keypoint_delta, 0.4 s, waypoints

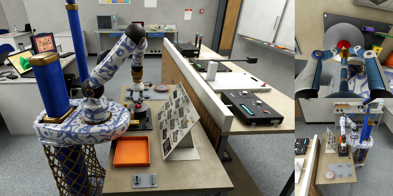R -64 594 1064, 0 100 0, -33 0 -94, 23, tips 0 -18 146, 18 11 146, -16 10 146. Base. Camera 1512, 0 47 88, 100 0 0

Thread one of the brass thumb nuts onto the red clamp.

R499506500496500487506500515t500513494i482490490m514493493 B500500500
